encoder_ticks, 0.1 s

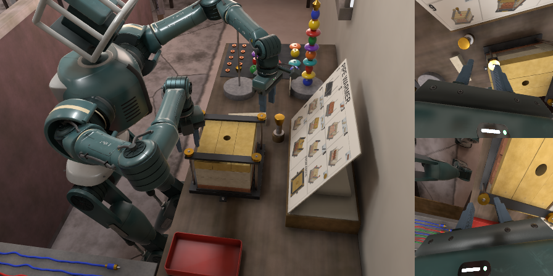R joints 110 34 -95 131 -73 84 155, 295 -86 183, 0 0 -100, 87 50 0, 44. L joints 112 27 -110 84 -70 82 -153, 515 128 189, 1 0 -100, -43 -90 0, 45. Torso joints 366. Base. Camera 572 -861 955, -20 71 -68, 98 19 -9
3298,2434,972,3536,1213,3009,3817,44,3328,2355,791,3007,1257,2984,304,45,366,0,0,2048

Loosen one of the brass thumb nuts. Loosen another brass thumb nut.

3298,2433,973,3536,1213,3009,3817,44,3323,2343,806,3037,1253,2983,263,45,366,0,0,2048
